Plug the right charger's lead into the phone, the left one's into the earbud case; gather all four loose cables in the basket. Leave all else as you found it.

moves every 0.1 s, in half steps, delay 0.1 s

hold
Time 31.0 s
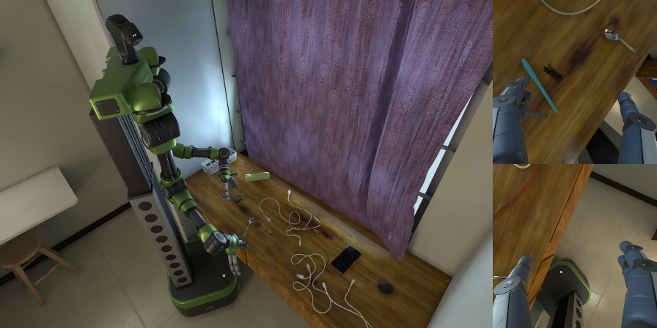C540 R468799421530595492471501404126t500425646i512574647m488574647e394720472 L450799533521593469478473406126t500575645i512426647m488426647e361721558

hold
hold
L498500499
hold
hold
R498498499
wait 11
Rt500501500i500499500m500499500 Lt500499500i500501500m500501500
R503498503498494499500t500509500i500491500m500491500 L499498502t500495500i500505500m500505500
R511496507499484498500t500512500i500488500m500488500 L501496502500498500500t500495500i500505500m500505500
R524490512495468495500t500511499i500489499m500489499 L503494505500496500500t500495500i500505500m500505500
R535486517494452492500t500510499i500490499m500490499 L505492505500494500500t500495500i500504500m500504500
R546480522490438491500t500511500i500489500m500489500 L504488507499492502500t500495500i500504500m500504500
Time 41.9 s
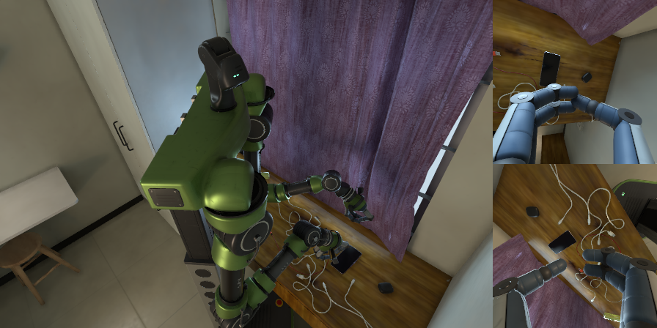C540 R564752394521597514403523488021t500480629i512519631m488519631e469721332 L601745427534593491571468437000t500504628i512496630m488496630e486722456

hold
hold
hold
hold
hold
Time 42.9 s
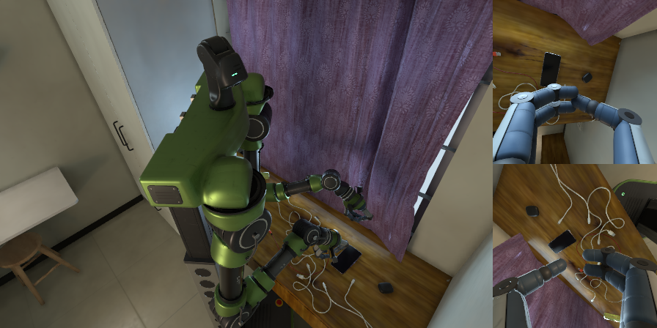C540 R564752395521597513403523488021t500480629i512519631m488519631e469721332 L600745428534593490571467437000t500504628i512496630m488496630e487722456

R498526499e500526500 L498524499e500526500
R498538499e500542500 L498538499e500542500
R498550499e500550500 L498550499e500550500
R498562499e498554499 L498562499e498554499
R498564499e498554499 L498564499e498556501
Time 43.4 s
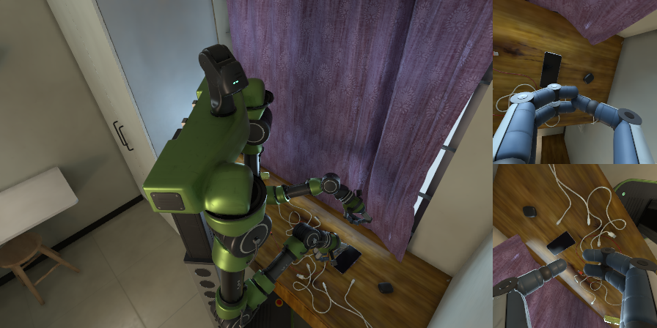C540 R564758395521597513403523488021t500480629i512519631m488519631e469726332 L600751428534593490571467437000t500504628i512496630m488496630e487728456

R498562499e498554499 L498562499e498554501
R498554499e500554500 L498554501e500554500
R498552501e500554500 L498552501e500554500
R498552501e500554500 L498552501e500554500
R498552501e500554500 L498552499e500554500
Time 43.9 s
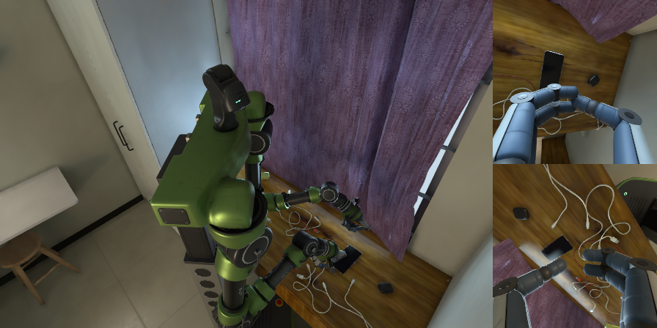C540 R564771395521597513403523488021t500480629i512519631m488519631e469737332 L600763428534593490571467437000t500504628i512496630m488496630e486739457

R498554499e500554500 L498554499e500554500
R498554499e500554500 L498554499e500554500
R498552499e500554500 L498552499e500554500
R498552499e500554500 L498552499e500554500
R498550499e500554500 L498550499e500554500
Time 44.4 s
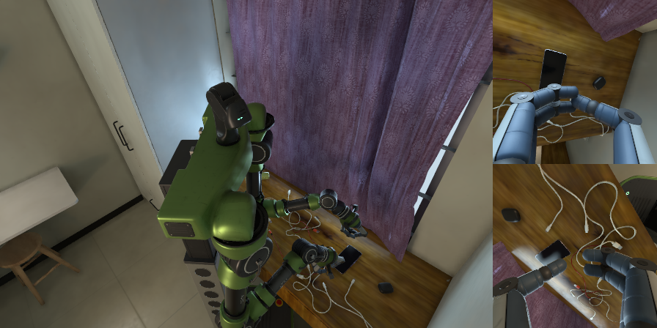C540 R564782395521597513403523488021t500480629i512519631m488519631e469749332 L600775428534593490571467437000t500504628i512496630m488496630e486750457

R498550499e502554501 L498550499e500554500
R498552499e500554500 L498550499e500554500
R498554501e500554500 L498554501e500554500
R498554501e500554500 L498554501e500554500
R498552499e500554500 L498554501e500554500
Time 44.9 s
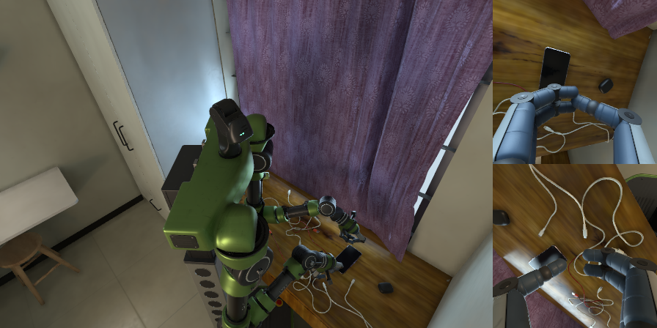C540 R564793395521597513403523488021t500480629i512519631m488519631e469760332 L600785428534593490571467437000t500504628i512496630m488496630e486761457

R500548500e501554502 L498548499e502554501
R500538500e503554503 L498538499e504554499
R500526500e503540503 L498524499e504540499
R498512499
hold
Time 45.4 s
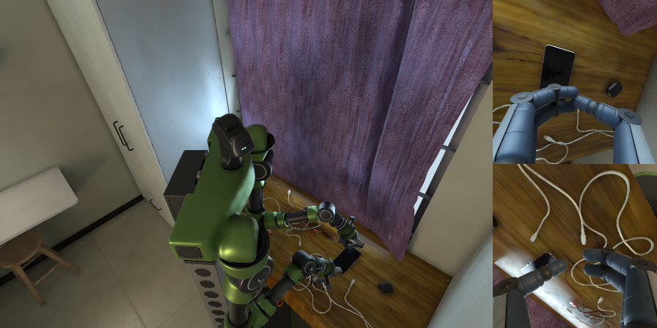C540 R564802395521597513403523488021t500480629i512519631m488519631e469771332 L600795428534593490571468437000t500504628i512496630m488496630e487772456

hold
hold
hold
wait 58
R498500499506506502500
R498500499515512506500
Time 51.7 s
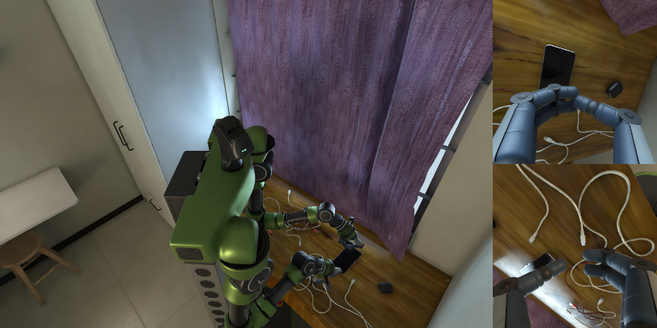C540 R564803395521597513403523488021t500480629i512519631m488519631e469771332 L600795428534593490571467437000t500504628i512496630m488496630e487773456

R497502497528522512500
R495504495543530518500
R496506493556540523500
R496508493566548526500
R494508492569554529500
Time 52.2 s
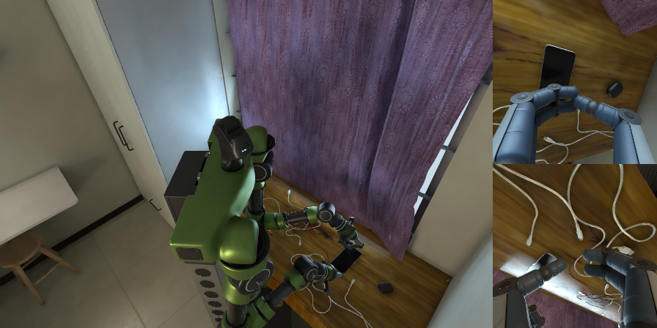C540 R563804395516594531401514508021t500480629i512519631m488519631e466771333 L600795428534593490571467437000t500504628i512496630m488496630e487773456

R494508492568556530500
R491510494568556530500
R491510494568558532500
R491510494568560532500
R493510494567560534500
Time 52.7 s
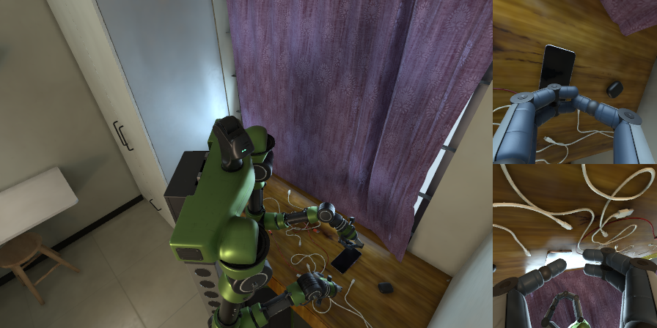C540 R562806394518572567413480544021t500480629i512519631m488519631e456769334 L600795428534593490571467437000t500504628i512496630m488496630e487773456

R491512496566560534500
R491510496563560535500
R488512497563562535500
R490510497563562537500
R490510499561564537500
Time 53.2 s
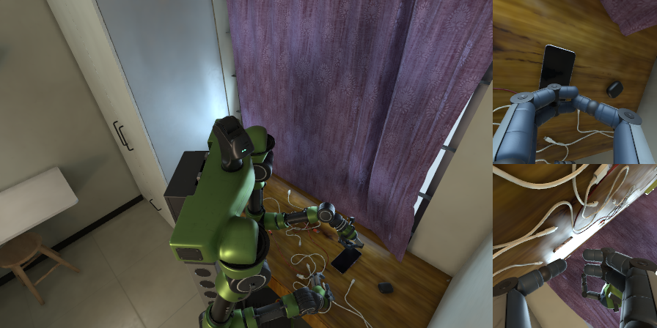C540 R561807394537543583446437556021t500480629i512519631m488519631e448765335 L600795428534593490571467437000t500504628i512496630m488496630e487773456

R490510499560564539500
R490510499558564538500
R488510499558564540500
R489508501557564542500
R489508501555566541500
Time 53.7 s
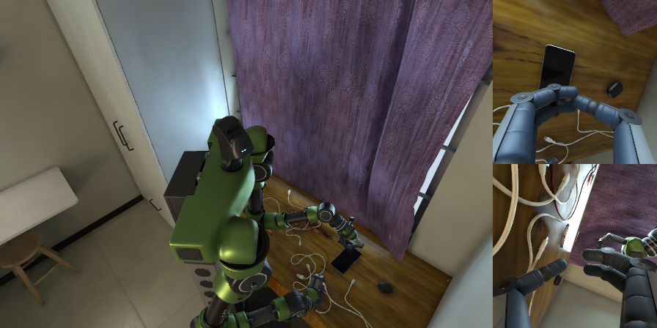C540 R560809394565522573490408537021t500480629i512519631m488519631e443762329 L600795428534593490571467437000t500504628i512496630m488496630e487773456

R491508502555566543500
R491506502553566543500
R491508502552566545500
R491508504552568547500
R493506504550568546500
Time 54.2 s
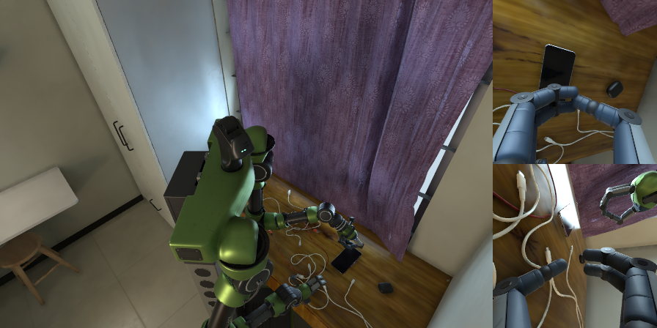C540 R558810393587522545527404495021t500481629i512519631m488519631e448761317 L600795428534593490571467437000t500504628i512496630m488496630e487773456

R493504504549568548500
R493502502547568548500
R493504502547568550500
R495502503544568551500
R495504503544568551500
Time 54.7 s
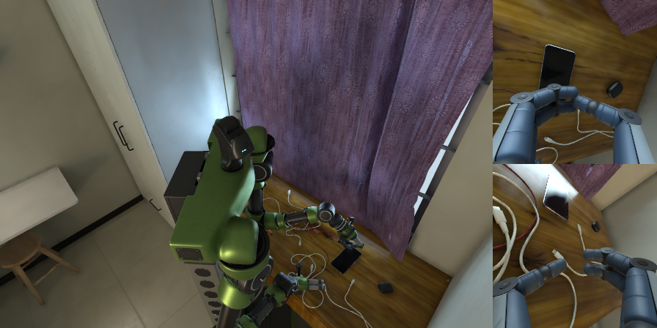C540 R557812393590543512542427446021t500480629i512519631m488519631e457764315 L600795428534593490571467437000t500504628i512496630m488496630e487773456

R497502503542568552500
R498502501542566552500
R498502501540566554500
R498502499539566556500
R498502499537566557500
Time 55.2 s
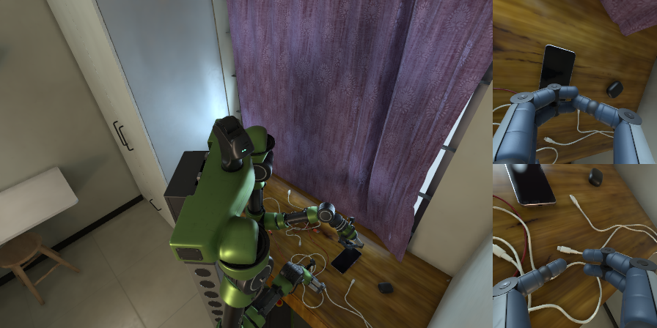C540 R557813393568573491527463411021t500480629i512519631m488519631e462768322 L600795428534593490571467437000t500504628i512496630m488496630e487773456

R501502498535566557500
R501504498535566557500
R501504498533564556500
R501504498529558553500
R501502498527550548500
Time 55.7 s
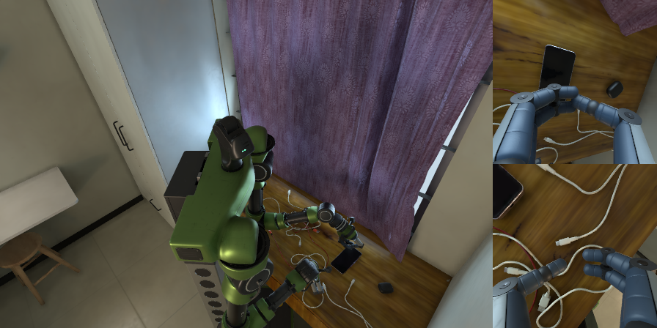C540 R556815392528596490490492401021t500480629i512519631m488519631e467771333 L600795428534593490571467437000t500504628i512496630m488496630e487773456

R499502498519538538500
R499502498512526526500
R498500499507514514500
hold
hold
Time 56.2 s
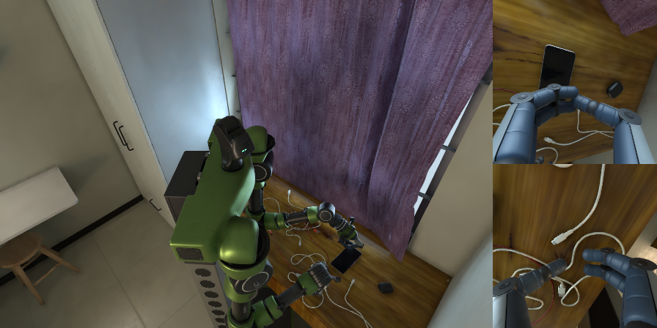C540 R555815392501600499465500406021t500480629i512519631m488519631e472773339 L600795428534593490571467437000t500504628i512496630m488496630e487773456

hold
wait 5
R498508499498502499500t500497500i500502500m500502500
R498516499498506501500t500496500i500504500m500504500
R498530499496510501500
R498538499496512501500
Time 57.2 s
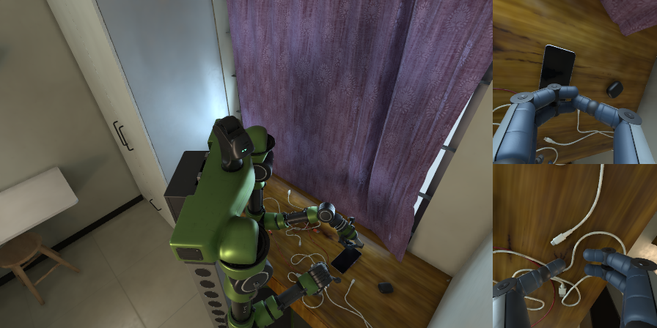C540 R555817392500600499464499407025t500478629i512520631m488520631e472773339 L600795428534593490571467437000t500504628i512496630m488496630e487773456

R498540499496510501500
R498534499
R498526499
R498516499
hold
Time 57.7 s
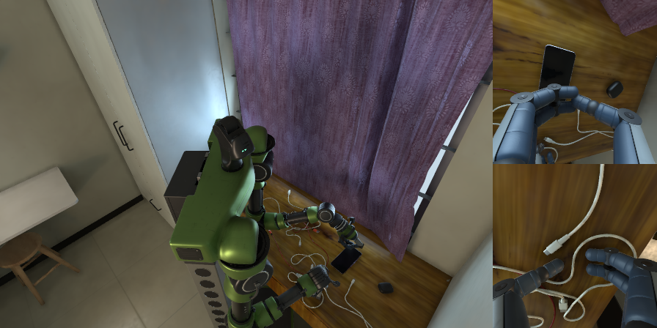C540 R555824392499600497458497409029t500476629i512522631m488522631e472773339 L600795428534593490571467437000t500504628i512496630m488496630e487773456

hold
R498504499
hold
Rt500499502
hold
R496504499498500501500
Rt500498502
Rt500503502i500495500m500495500
R497504497t500504501
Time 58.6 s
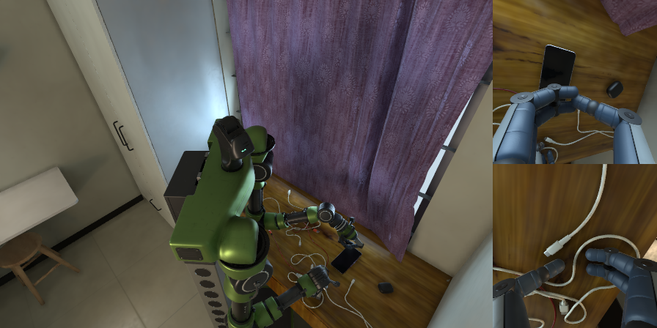C540 R555824393499600497458497409028t500478629i512523631m488523631e472773339 L600795428534593490571467437000t500504628i512496630m488496630e487773456

Rt500504501i500495500m500495500
Rt500505500i500495500m500495500
R497504497t500505501i500495500m500495500
Rt500504501i500495500m500495500
Rt500504501i500495500m500495500
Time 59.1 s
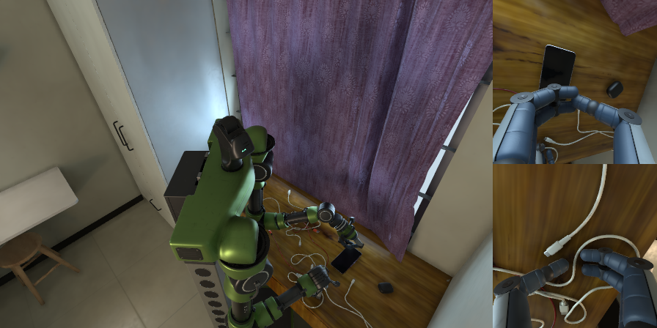C540 R555824392499600497458497409014t500484629i512515631m488515631e472773339 L600795428534593490571467437000t500504628i512496630m488496630e487773456

Rt500504501i500495500m500495500
Rt500504501i500495500m500495500
Rt500504501i500494500m500494500
Rt500504501i500494500m500494500
Rt500505500i500494499m500494499
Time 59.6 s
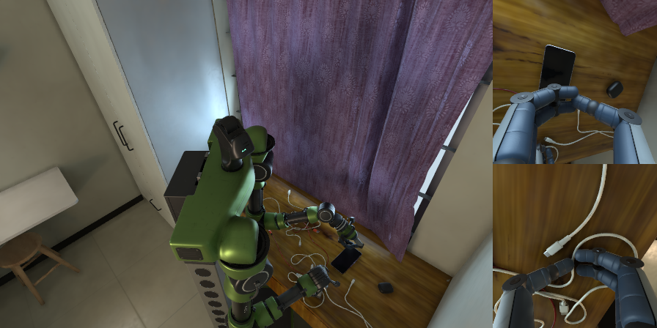C540 R555824392499600497458496409000t500491629i512508631m488508631e472773339 L600795428534593490571467437000t500504628i512496630m488496630e487773456

Rt500505500i500494499m500494499
Rt500505500
Rt500503498i500497498m500497498
Rt500508494i500492495m500493495
Rt500513490i500489492m500489492
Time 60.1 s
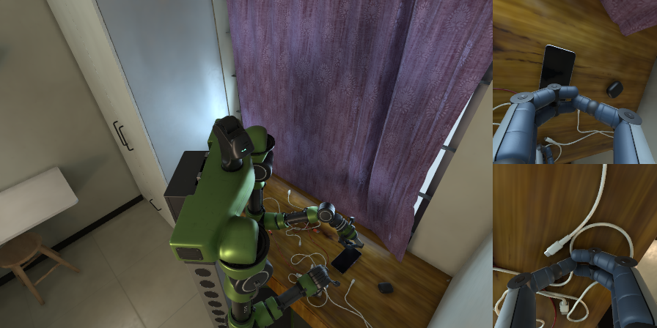C540 R555824393499600497458496409000t500494630i512504632m488504632e473773339 L600795428534593490571467437000t500504628i512496630m488496630e487773456

Rt500514490i500488492m500488492
R496502499t500513491i500489493m500489493
hold
hold
R496496499500502500500
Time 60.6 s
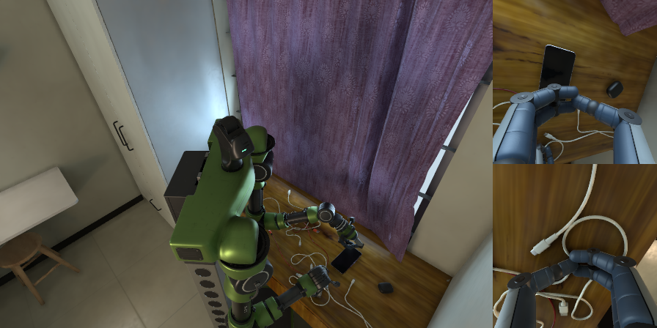C540 R555825392498600496458496409000t500495628i512502630m488503631e472773339 L600795428534593490571467437000t500504628i512496630m488496630e487773456

R494492498500504500500
R491488496501512498500
R485484494501522498500
R480486491501532498500
R478488490501536498500
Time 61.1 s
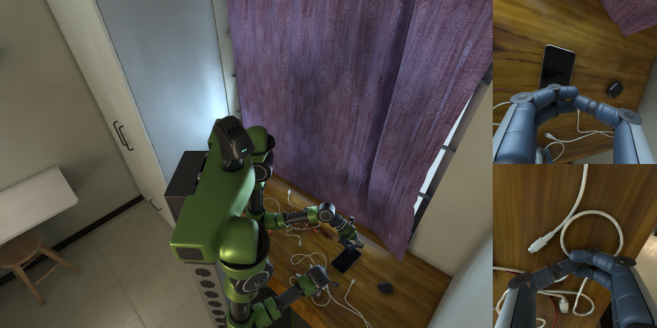C540 R554823392499600496453496412000t500495628i512502630m488503631e471772338 L600795428534593490571467437000t500504628i512496630m488496630e487773456

R480496491498534499500
R485500494498526499500
R488502497498516499500
hold
hold
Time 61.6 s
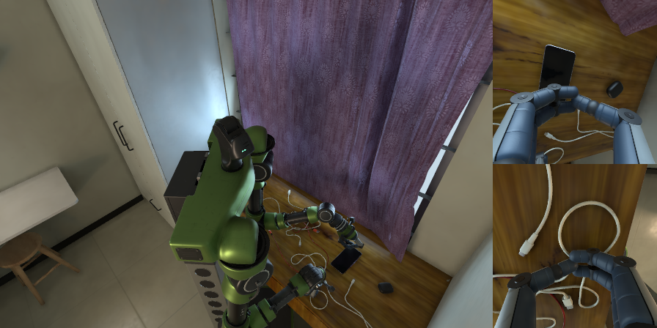C540 R551822390498600496436496424000t500495628i512502630m488503631e467771334 L600795428534593490571467437000t500504628i512496630m488496630e487773456

hold
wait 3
Rt500507494i500495496m500494496
Rt500495499i500508499m500507499
Rt500485501i500516500m500512499
Rt500484502m500518501
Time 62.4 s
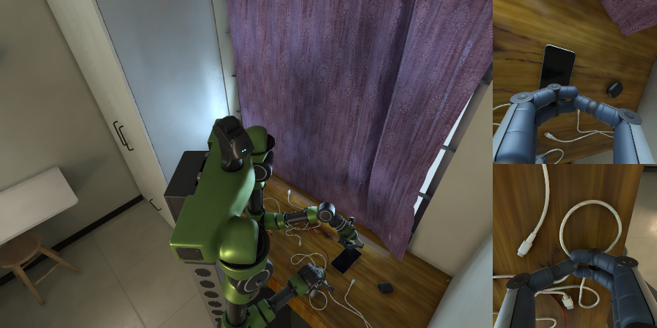C540 R550822390498600496435496424000t500493627i512505629m488505629e467771334 L600795428534593490571467437000t500504628i512496630m488496630e487773456

Rt500487502i500514501
Rm500509501
Rt500497500
hold
hold
hold
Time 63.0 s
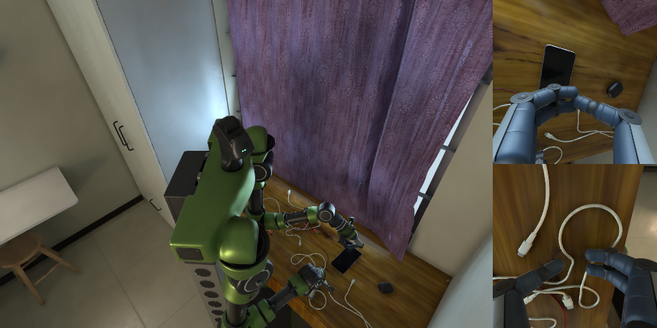C540 R550822390498600496435496424028t500477630i512522630m488522631e467771334 L600795428534593490571467437000t500504628i512496630m488496630e487773456

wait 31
R500488500t500503500i500497500m500496500
R498476499499498498500t500505498i500497499m500496499
R500462500494490492500t500503500i500497500m500497500
R498456501487480486500t500506497i500496498m500495498
R499460504479464478500t500499501i500500501m500499500
R499470504470452471500t500499501i500500501m500501500
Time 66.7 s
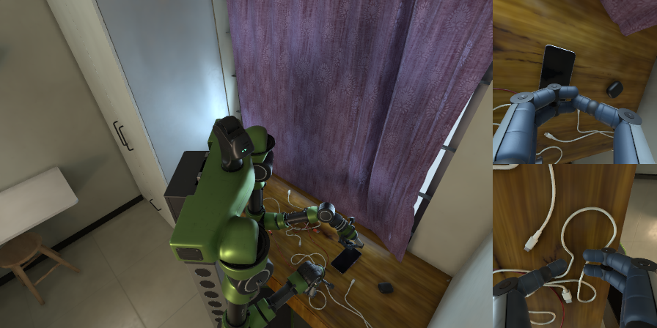C540 R551817390502600493438496421019t500482628i512518630m488518630e467771333 L600795428534593490571467437000t500504628i512496630m488496630e487773456

R498482506462442465500m500502501
R498492506458436462500
R498498506456432462500
R499500504456430462500
R499500504456430462500
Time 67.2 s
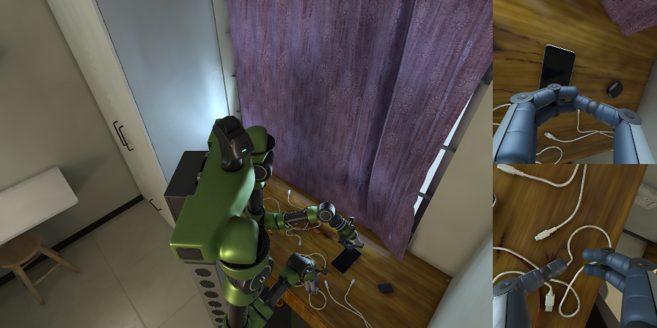C540 R551814391532591475471484406020t500481629i512519631m488518631e468770328 L600795428534593490571467437000t500504628i512496630m488496630e487773456

R499500502456430464500
R499502502454430463500
R499502502453428465500
R500502500453428465500
R500502500455428465500
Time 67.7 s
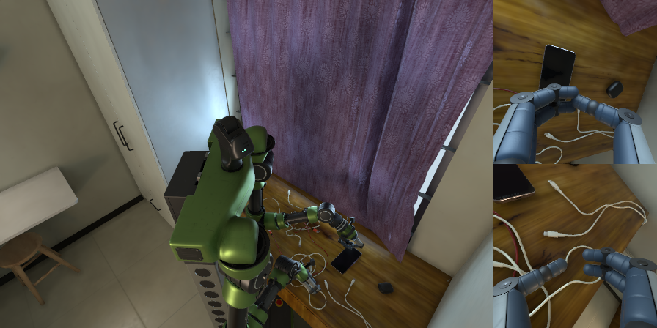C540 R553813391567569474511455411020t500481629i512519631m488518631e467768320 L600795428534593490571467437000t500504628i512496630m488496630e487773456

R500502500455430467500
R501502498453430467500
R502500499453430467500
R503500497452428469500
R504500499452428471500
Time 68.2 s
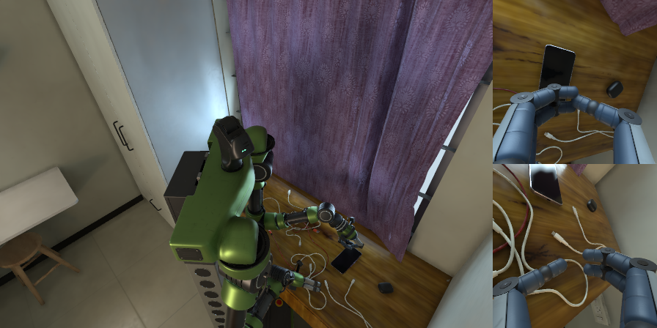C540 R554813391590544496535424444020t500481629i512519631m488518631e464765312 L600795428534593490571467437000t500504628i512496630m488496630e487773456

R504500499450428470500
R505502497450428470500t500499500
R506504493450428470500
R506508491447428472500
R507510489448428470500
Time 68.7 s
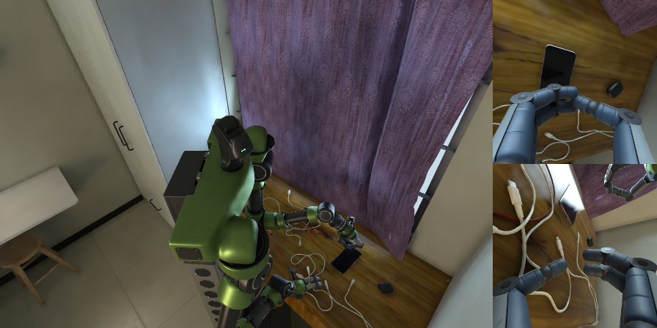C540 R555811393590530530534406492020t500482629i512519631m488518631e455762311 L600795428534593490571467437000t500504628i512496630m488496630e487773456

R509510490446426469500t500497501
R511510490448426470500
R512508493447426472500t500496501
R512504495449426472500
R513498497449426472500t500497500
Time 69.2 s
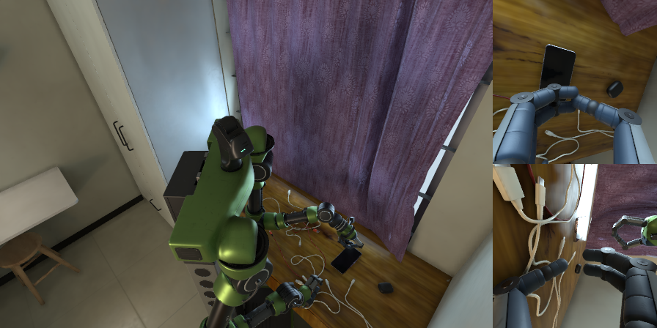C540 R556812392572533561509408539020t500481630i512519631m488518631e445762321 L600795428534593490571467437000t500504628i512496630m488496630e487773456

R513494499449426474500t500498500
R510494501448428476500t500501500
R510494503445428479500
R510494503445428481500
R510494503445428481500
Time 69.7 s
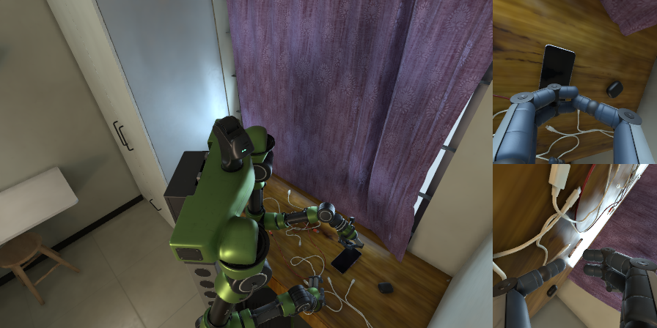C540 R558812392542549576467430563022t500479630i512519631m488518631e448765332 L600795428534593490571467437000t500504628i512496630m488496630e487773456

R510494503447430482500
R509494504444430483500
R509494506444430483500
R509494506444430485500
R507494506443430487500
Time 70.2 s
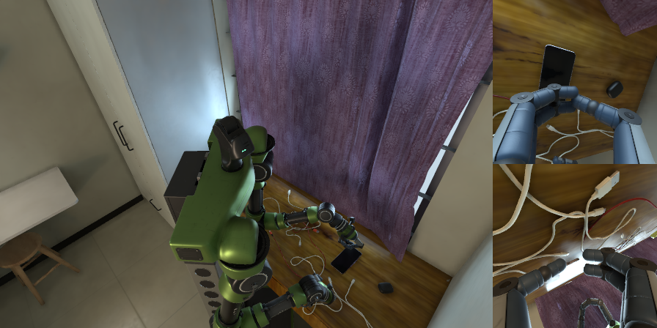C540 R559812393513575565428461558021t500480630i512519631m488518631e460770335 L600795428534593490571467437000t500504628i512496630m488496630e487773456

R507494506443430487500
R506494508443430487500
R506496508445432490500
R510502511447436490500
R515510512451442491500
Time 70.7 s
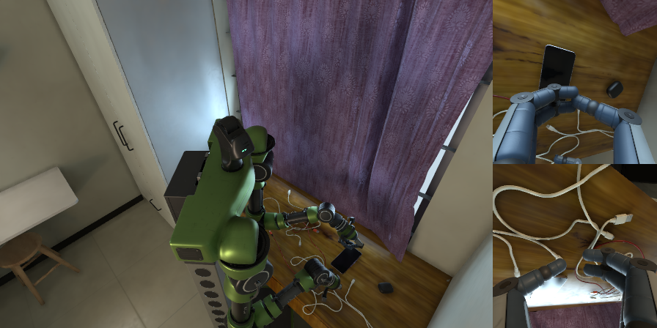C540 R561811394495595532404487525021t500480630i512519631m488518631e473773338 L600795428534593490571468437000t500504628i512496630m488496630e487773456

R519520513460452494500
R522526512470464494500
R516520508482478497500
hold
R502502501496496499500
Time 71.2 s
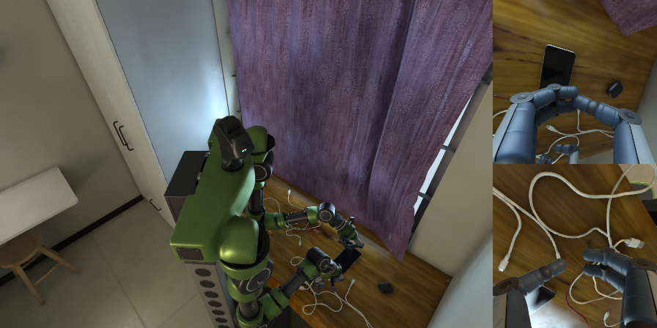C540 R565815395494600503400494496021t500480630i512519631m488518631e482774343 L600795428534593490571467437000t500504628i512496630m488496630e487773456

hold
R498500499
hold
hold
R504506501498498499500
R505510503498496499500
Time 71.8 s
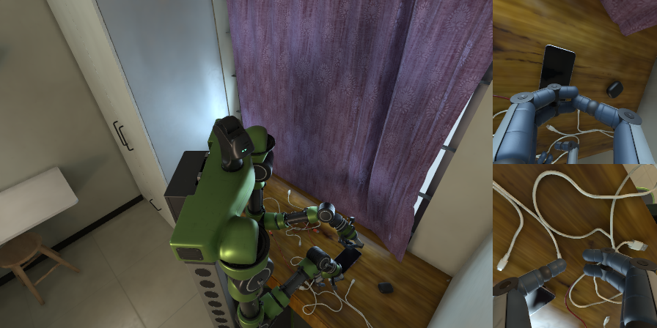C540 R565816395494600501400494494021t500480630i512519631m488518631e482774343 L600795428534593490571467437000t500504628i512496630m488496630e487773456

R505510503498496499500
hold
R500502500
hold
hold
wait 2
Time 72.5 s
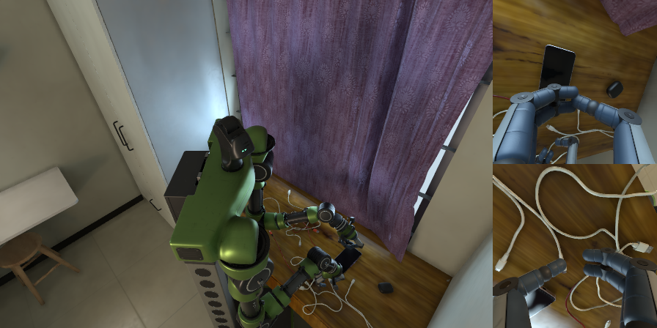C540 R566817396494600500400494492021t500480630i512519631m488518631e483774344 L600795428534593490571467437000t500504628i512496630m488496630e487773456

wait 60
R507498504
R514498510
R523496516500498500500
R526496519
R525498517
R521498514
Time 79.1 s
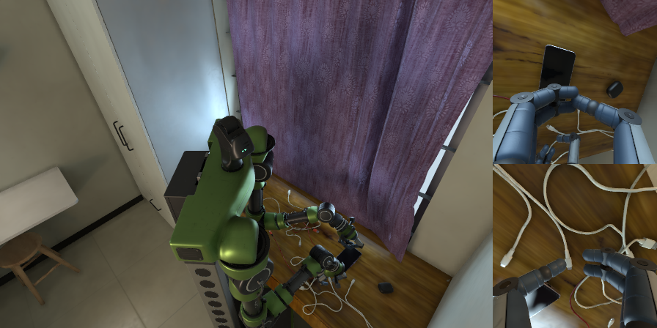C540 R569817398494600500401494491021t500480630i512519631m488518631e486774346 L600795428534593490571467437000t500504628i512496630m488496630e487773456

hold
hold
hold
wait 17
R498506501
R498512501498498499500
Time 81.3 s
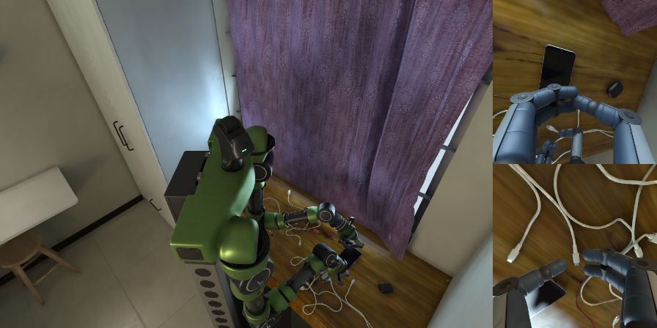C540 R572817400494600500401494491021t500480630i512519631m488518631e489774348 L600795428534593490571467437000t500504628i512496630m488496630e487773456

R498522501
R496528499
R496526499
R498518499
R498510499
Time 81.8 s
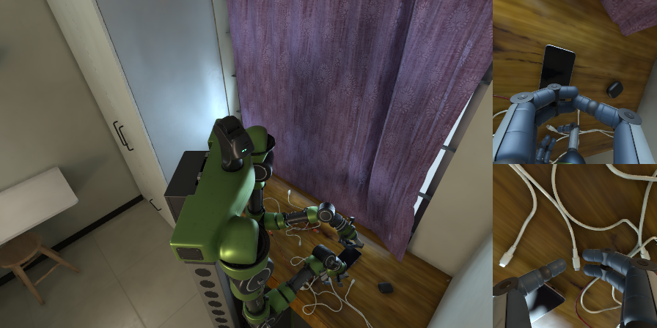C540 R572821400494600499401494490021t500480630i512519631m488518631e489774348 L600795428534593490571467437000t500504628i512496630m488496630e487773456

hold
hold
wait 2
R498500499
R498504499
R498508499
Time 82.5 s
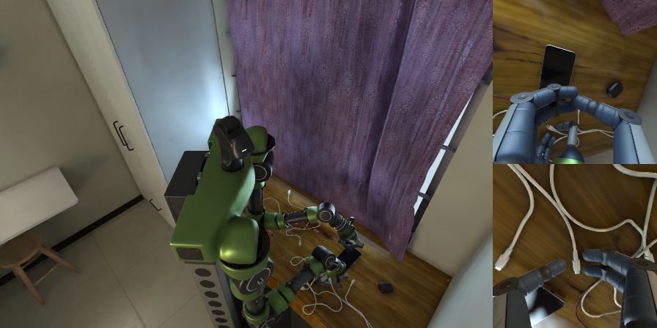C540 R572823400494600499401494490021t500480630i512519631m488518631e489774348 L600795428534593490571467437000t500504628i512496630m488496630e487773456

R498510499
R498512499
R498512499
R498498499
hold
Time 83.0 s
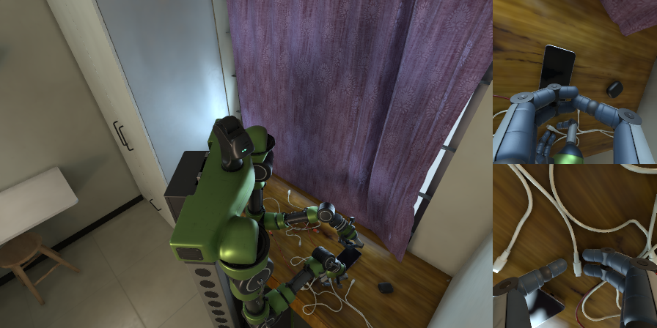C540 R572824400495600499401495490020t500481629i512519631m488518631e488774348 L600795428534593490571467437000t500504628i512496630m488496630e487773456

hold
hold
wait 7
Rt500505500i500495500m500495500
hold
Rt500506500i500495500m500495500
